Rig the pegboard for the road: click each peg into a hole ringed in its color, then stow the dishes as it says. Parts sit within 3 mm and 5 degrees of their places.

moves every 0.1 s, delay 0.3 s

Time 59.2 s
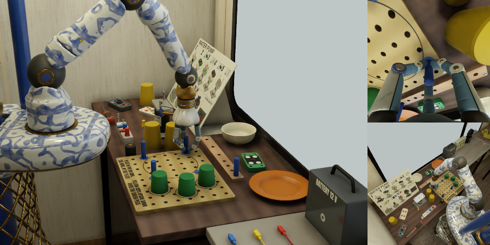C522 R500686648500600500574500568009t500488645i511506645m489506645e458556632

R500503500
R500501500
R500499500
hold
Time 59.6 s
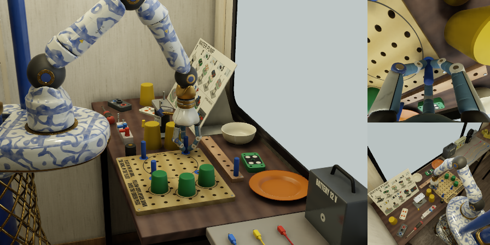C522 R500686648500600500574500568009t500487645i511506645m489506645e458556632

hold
R500498500
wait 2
R500499500t500513493i483490489m518490489
R500500500t500499500i499500500m501500500
Ri501500500m499500500
Rt500499500i501501500m499501500
R500500499t500499499i501501499m499501499
R500498499t500498499i502501499m498501499
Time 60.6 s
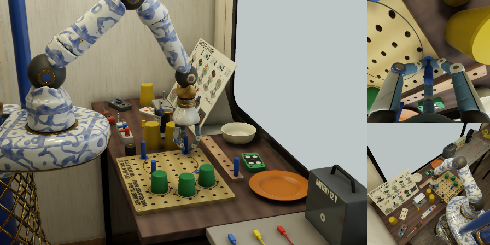C522 R500686648500600500574500568013t500485645i512507646m487507646e458556632

R499493500t500494500i506503500m494504500
R499487500t500494501i506504501
R500477500500501500500m496503501
R502469499t500498501
R507465492500501500500
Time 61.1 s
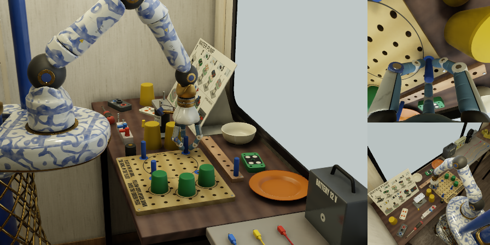C522 R500685648500600500574500568020t500482645i515508645m484508645e457555631

R515465484500502500500t500499501
R524474476e497496488
R530486469500501501500e507505487
R533494465500502501500
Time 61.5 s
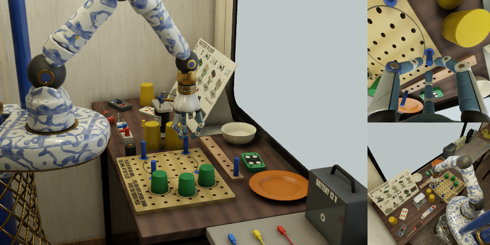C522 R501672647500600500574500567029t500478646i520512646m481511646e451548628

R534497464500502500500
R534499464
R534502464500502499500
R534505464
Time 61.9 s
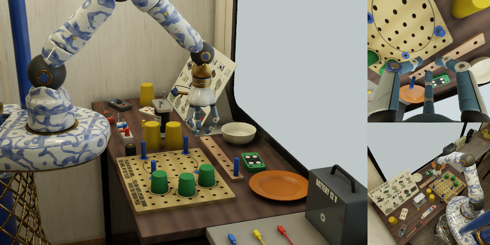C522 R513664634499600500576501565030t500477647i520512646m481511646e453549622

R532508466
R528518471499502499500
R522529477
R512534488500501499500
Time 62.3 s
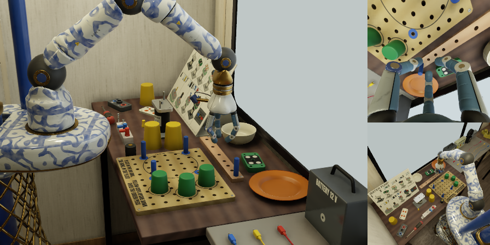C522 R528665618499600500578501563030t500477647i520512646m481511646e461557614

R503533497
R500525500
R500517501
R499509500
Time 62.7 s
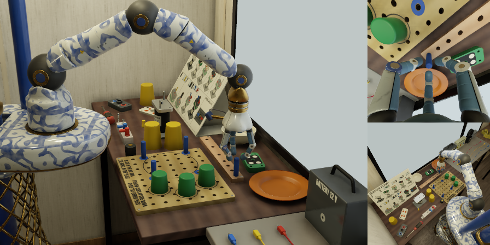C522 R538676608499600500579501561030t500477647i520512646m481511646e469570610

R499504500
hold
hold
R500500500
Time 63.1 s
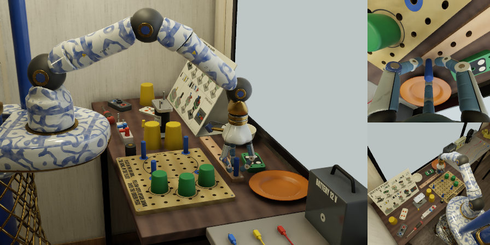C522 R538684608500600500579500561030t500477647i520512646m481511646e471574610

hold
Rt500503500i499499500m502499500
R502501500t500505500i497498500m504498500
R504503499t500505500
Rt500505500i497498500m504498500
Rt500505500i497498500m504498500
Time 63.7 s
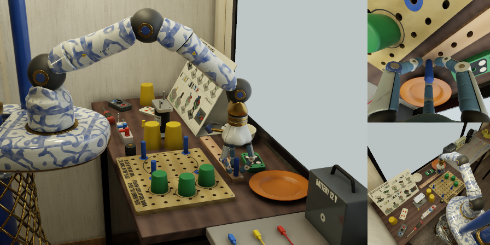C522 R538685608500600500579500561029t500478647i520512646m481511646e472575610

Rt500505500i497498500m504498500
Rt500505500i496498500m504498500
R500499500t500505500i496498500m504497500
R500497500t500502499i499500499m501499499
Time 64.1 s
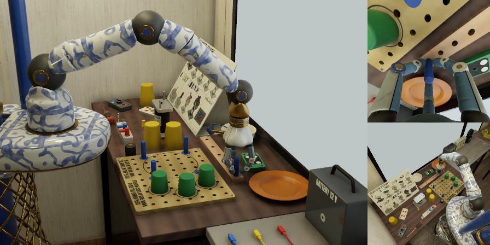C522 R539686607500600500579500561018t500485647i516509646m486509646e472576610

R500493500500501500500t500511493i487492492m514491491
R499487501t500521486i475485481m526485480
R494480502500501500500t500527482i468481474m532481472
R486475502500502500500
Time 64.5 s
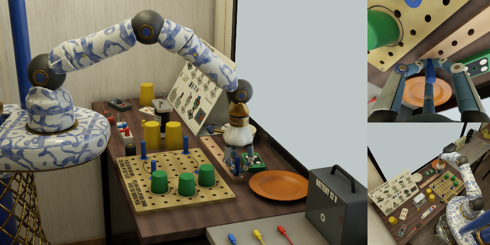C522 R539685607500600500579500561014t500488648i514509647m487508647e472576610

R474479504500502501500t500525483m531482474
R465487506500502501500
R460494507500503500500
R459500507500503500500
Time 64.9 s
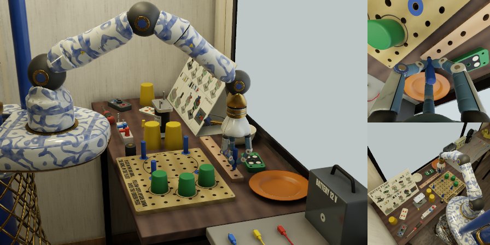C522 R536677608500600500580500560010t500490646i513508645m489507645e468568610

R462506507500503501500
R469511506
R481514503500502501500
R492514501
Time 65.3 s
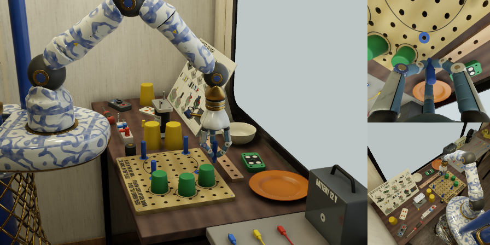C522 R521674611501600500582500557010t500490645i513508645m489507645e459556612

R498511500
R500506500
R500502500
R500501500
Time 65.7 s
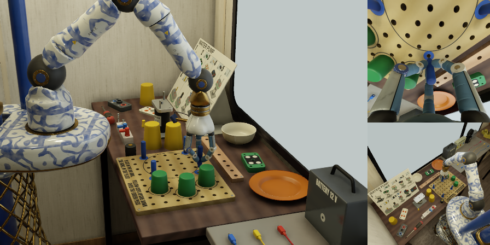C522 R510679613500600499584500554010t500490645i513508645m489507645e458554613

hold
hold
hold
R499501499501500498500
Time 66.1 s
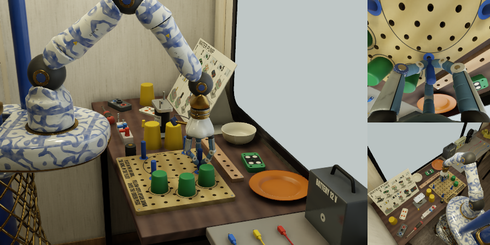C522 R510681613500600500584500554010t500490645i513508645m489507645e459555613

R498502498502500496500
R498503498
R500504500
R500505500
R500504500
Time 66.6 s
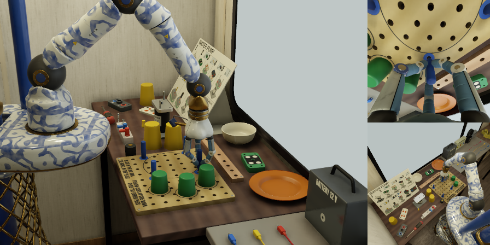C522 R509682612503600501584497554010t500490645i513508645m489507645e458555612

R500503500
R500504500
hold
hold
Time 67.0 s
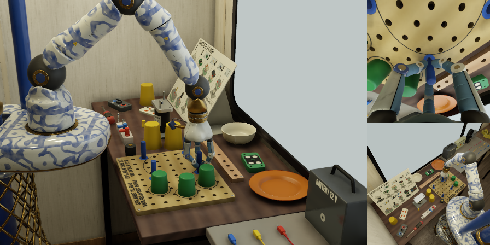C522 R509684612503600501584497554010t500490645i513508645m489507645e459556611

R500505500
R500508500
R500510500
R499511500
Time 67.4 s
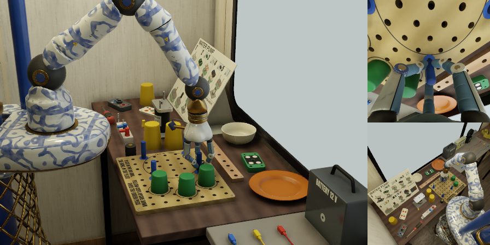C522 R509684612503600501584496554009t500490645i513508645m489507645e459556611

R500512500
R500512500
R500510500
hold
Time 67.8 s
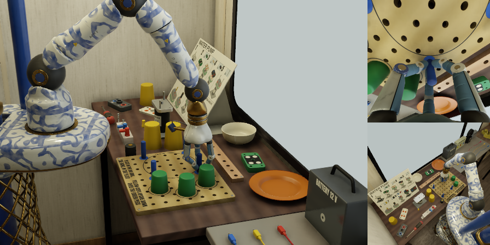C522 R509686612504600501584496554009t500490645i513508645m490507645e460557611

R500506500
R500503500
R500500500
R500499500
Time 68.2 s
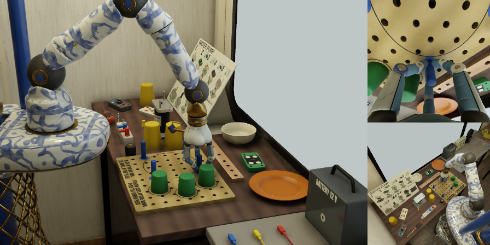C522 R509687612504600501584496554009t500490645i513508645m490507645e461557611

R500499500
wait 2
Rt500513493i483490490m517490489
R500500500t500501500i499500500m501500500
Rt500499500i501500500m499500500
Rt500499500i501501500m499501500
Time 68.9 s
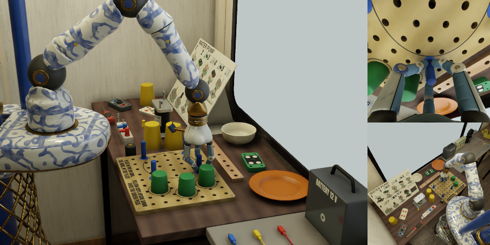C522 R509686612503600501584497554010t500489646i513508645m489507645e460557611

R500500500t500499499i501501499m499501499
R500498500t500498499i501501499m498501499
R500493500t500491500i506503500m494503500
R500488500t500491501i506503501m494503501
R500484500i504502501
R499482500500501500500t500496501i503501501m496502501
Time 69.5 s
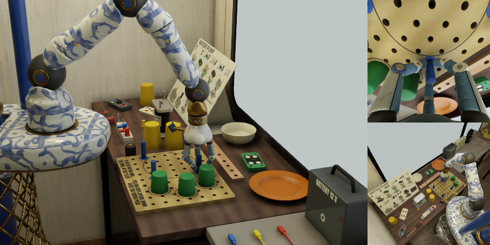C522 R509685612503600501584497554017t500486645i516510645m486509645e460557611

R500481500t500492501i506504501m492504501
R501481500t500487500i511506500m488506500
R504483499500501501500t500483500i514508500m485508500
R508486497t500482500i516509500m484509500
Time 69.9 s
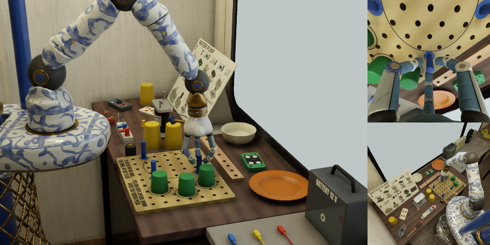C522 R509678612504600501585496553032t500477647i521512646m480512646e456553611

R513491495t500483500i516509500m484509500
R516495495500501500500t500483500i516509500m484509500
R518497495t500483500i516509500m484509500
R518498494500501500500t500482500i516509500m484509500
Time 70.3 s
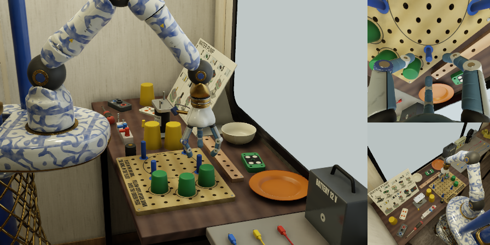C522 R512671611503600501585497552071t500456647i537522647m463521647e453550611

R518499494t500485500i516509500m484509500
R518499494t500482499i516509499m484509499
R518499494500501500500i511507499m488507499
R519499494t500493500
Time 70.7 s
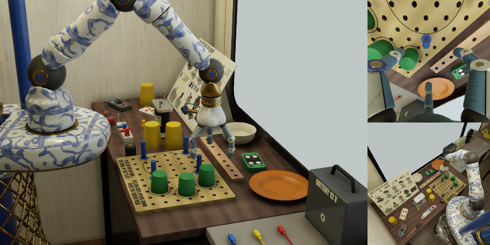C522 R519670609502600501586497551110t500437647i555531647m446531647e456553610

R519500494499501500500t500497500
R518500494t500499500
R518500494
R518500493500501500500
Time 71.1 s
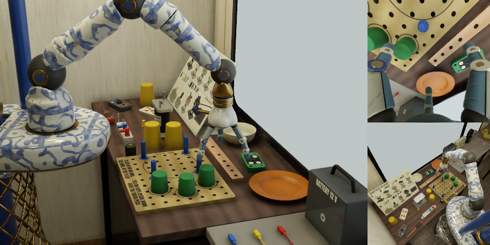C522 R528670606502600501586498550142t500419647i571541646m429541646e461558609

R518501494
R518501494
R518501494500501500500
R518502494
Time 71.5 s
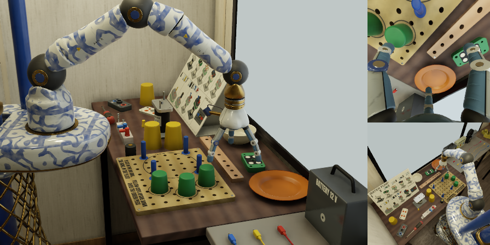C522 R536670603501600500587499549142t500418646i571541646m429541646e465564608

R518503494
R518504494500501500500
R518506494
R517507495
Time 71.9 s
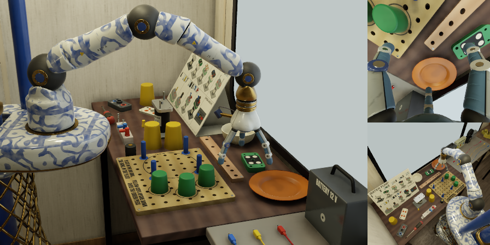C522 R543670601501600500588499548142t500418646i571541646m429541646e470572607

R516509495499501500500
R515511495
R513514496
R509515497
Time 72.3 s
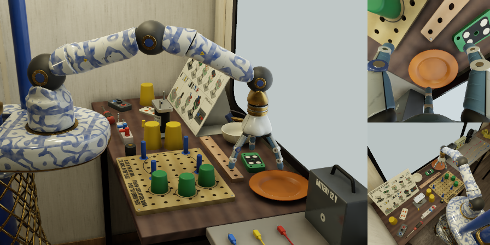C522 R551673598500600501588500547142t500418646i571541646m429541646e474582606

R505515498
R503515499500501500500
R502510500
R501506500
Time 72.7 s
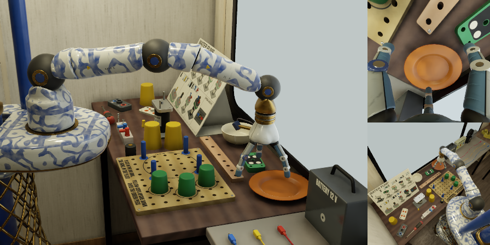C522 R556679596500600500588500547142t500418646i571541646m429541646e478595606

R500503500
hold
hold
hold
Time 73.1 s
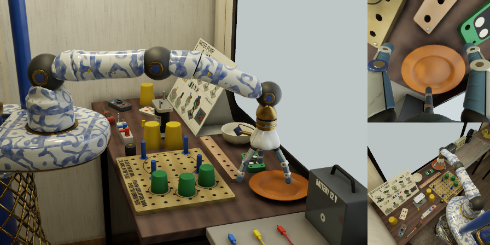C522 R557683596499600500589501546142t500418646i571541646m429541646e479601606

B503499500
B510496500
B519492500
B525490500
B525490499
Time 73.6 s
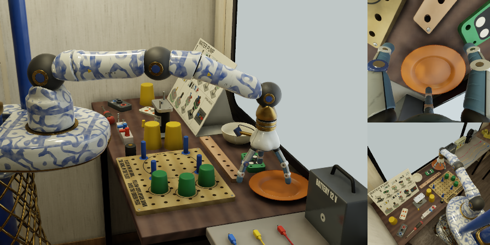C522 R557684596499600500589501546142t500418646i571541646m429541646e479601606

B520492499
B511496500
hold
hold
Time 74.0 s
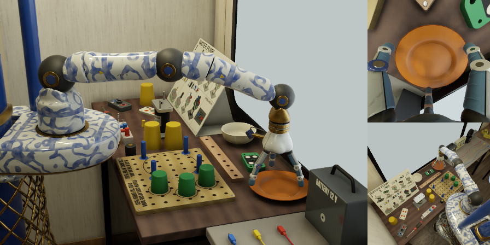C522 R567684592499600500589501546142t500418646i571541646m429541646e489601602

hold
hold
hold
Rt500495497i505502498m496503498
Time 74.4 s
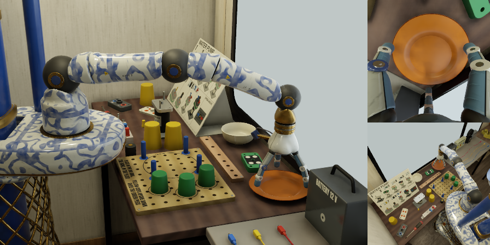C522 R569683591499600500589501546142t500418646i571541646m429541646e492601601

Rt500485491i513507492m487508492
Rt500478485i520511486m480512486
Rt500479484i520511485m481511485
Ri513508489m487507489
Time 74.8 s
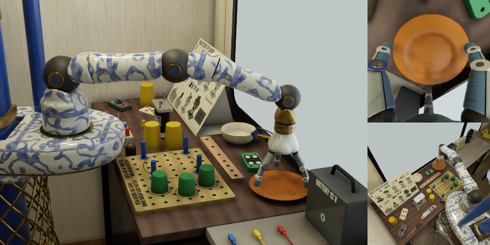C522 R570684591499600500589501546142t500415645i573542645m427542645e492601601

hold
hold
hold
R501504501
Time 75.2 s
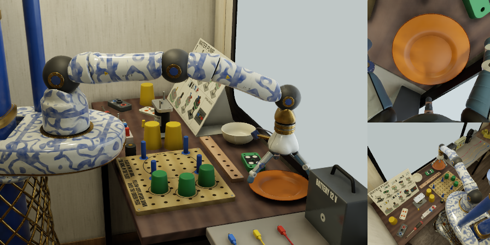C522 R570684591499600500589501546142t500392629i593554631m407554631e492601601

R502510503
R502516503
R501520502
R501517501
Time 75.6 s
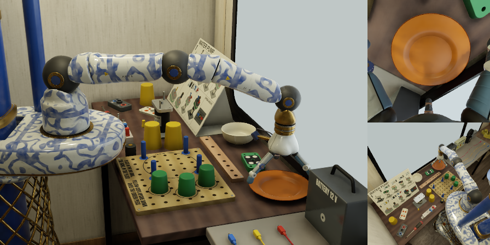C522 R570684591499600500589501546142t500391627i595555629m405555629e492602601

R500512500t500503502i497498502m503499502
R500506500t500505504i495497504m505497503
R500503500i495497504
Rt500505504i495497503m505497503
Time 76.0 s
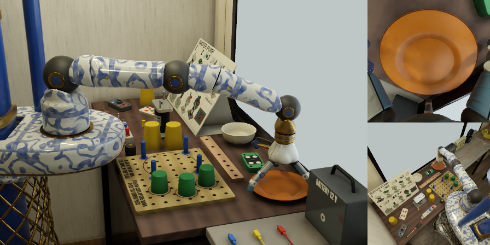C522 R570693592499600500589501546142t500391627i595555629m405555629e492609602

Rt500505505i496497503m505497504
Rt500505504i496498502m501500500
Rt500505504i501500500
Rt500502501i497498502m504498502
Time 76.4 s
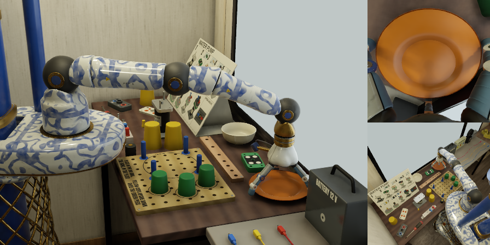C522 R570694592499600500589501546142t500396631i589552633m411551633e492611602

Rt500504502i492495505m508495505
Rt500507503i487493508m511493507
Rt500507504i489494507m510494507
Ri490495506
Ri491495506
R500499500
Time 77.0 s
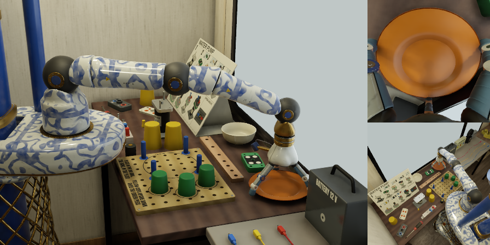C522 R570694592499600500589501546142t500400634i586549635m414550635e492611602

R500495500500499500500m509494506
R500488500500498500500
R499476500500496500500
R496468501500493500500
R486464505500491500500
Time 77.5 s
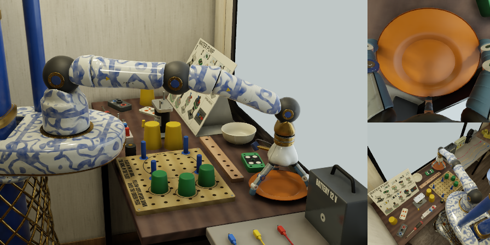C522 R570693592500600500589501546142t500400634i586549636m414549635e492609602

R475464510500490500500
R465469514500489501500
R460478516500489501500
R457485517500489501500
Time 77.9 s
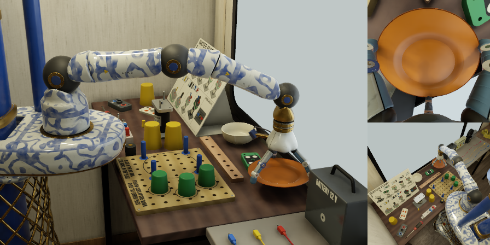C522 R569683592500600500585500553142t500400634i586549636m414549635e490594601

R455489517500489501500
R455492518500489501500
R455495518500489501500
R454497518500489501500
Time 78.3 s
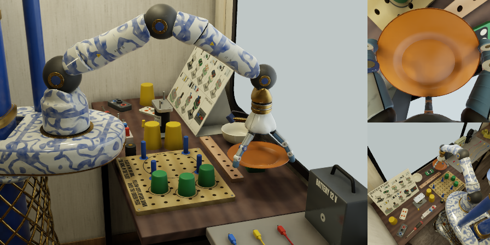C522 R551671599500600499573500568142t500400634i586549636m414549635e480568603

R455499518500489501500
R455500518500489502500
R456500518501489502500
R455501518501489501500
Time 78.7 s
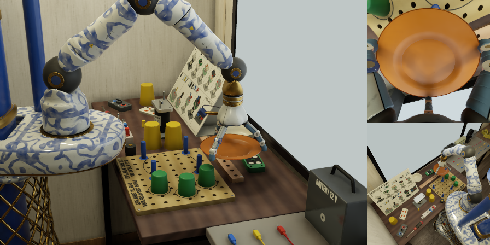C522 R531668607501600499561500579142t500400634i586549636m414549635e469553605

R455502517500489501500
R455503518500489501500
R457504517500489501500
R461506515500489501500
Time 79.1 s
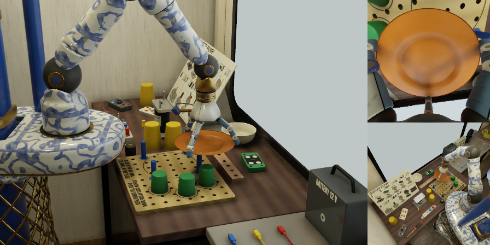C522 R514669614500600500548500588142t500400634i586549636m414549635e459544607

R468508513500490501500
R480511508500492501500
R490512503500495501500
R497509501
